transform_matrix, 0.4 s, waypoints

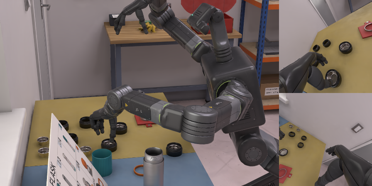R 447 -139 346, 0 0 -100, 100 0 0, 96, tips 15 -12 123, 21 106 124, 4 106 125, -13 107 122, -28 104 102. L 542 205 51, 4 -4 -100, -64 76 -6, 54, tips 15 -12 124, 24 -80 125, 6 -81 126, -10 -41 59, -22 -41 53. Base. Camera 425 1617 794, 0 -93 -38, -100 1 0
right matrix: 0.000 1.000 0.001 0.447 1.000 0.000 -0.002 -0.139 -0.002 0.001 -1.000 0.346; gripper: 0.096; thumb: 0.015 -0.012 0.123; index: 0.021 0.106 0.124; middle: 0.004 0.106 0.125; ring: -0.013 0.107 0.122; little: -0.028 0.104 0.102
left matrix: -0.765 -0.643 0.036 0.542 -0.644 0.764 -0.044 0.205 0.001 -0.057 -0.998 0.051; gripper: 0.054; thumb: 0.015 -0.012 0.124; index: 0.024 -0.080 0.125; middle: 0.006 -0.081 0.126; ring: -0.010 -0.041 0.059; little: -0.022 -0.041 0.053
base: 0.000 0.000 0.000

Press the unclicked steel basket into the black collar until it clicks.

right matrix: 0.001 1.000 -0.002 0.448 1.000 -0.001 0.000 -0.139 0.000 -0.002 -1.000 0.345
left matrix: -0.765 -0.643 0.043 0.551 -0.644 0.763 -0.053 0.194 0.002 -0.068 -0.998 0.032; gripper: 0.056; thumb: 0.015 -0.011 0.124; index: 0.024 -0.081 0.125; middle: 0.006 -0.082 0.125; ring: -0.010 -0.041 0.065; little: -0.022 -0.040 0.058
